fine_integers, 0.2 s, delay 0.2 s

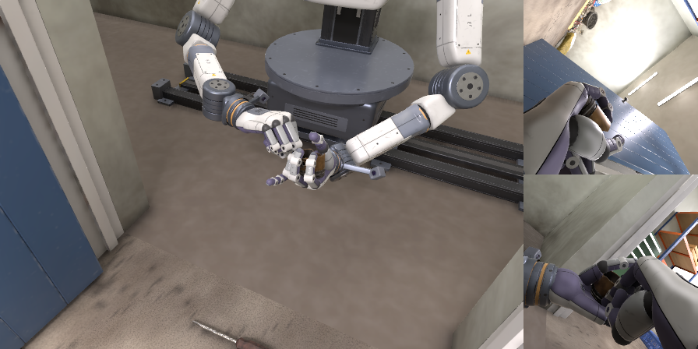R 570 71 291, 36 68 -64, 11 66 75, 0, tips 21 44 80, 17 47 124, 6 43 74, -10 40 67, -22 38 60. L 595 99 355, 31 -17 93, -94 8 33, 14, tips 15 -28 124, 22 -53 99, 3 -62 115, -12 -51 95, -37 -120 88. Base. Camera 1093 230 746, -68 -30 -67, -41 91 1
57005,7078,29102,3549,25873,11423,0,2079,4421,8029,1739,4655,12409,617,4297,7414,-1026,3987,6663,-2216,3845,5990,59514,9912,35452,3758,1330,14456,1450,1534,-2770,12378,2205,-5274,9902,320,-6164,11530,-1162,-5101,9471,-3674,-12039,8785,0,0,0

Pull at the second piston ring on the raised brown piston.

56563,7072,28710,3681,26141,11012,0,2108,4411,8087,2155,2776,11375,625,4365,7424,-1024,3988,6652,-2210,3845,5982,59624,9362,37491,3431,2137,14306,0,1576,-3320,12326,2166,-5150,9816,328,-6040,11504,-1134,-4771,9079,-3665,-12043,8779,0,-2,-3
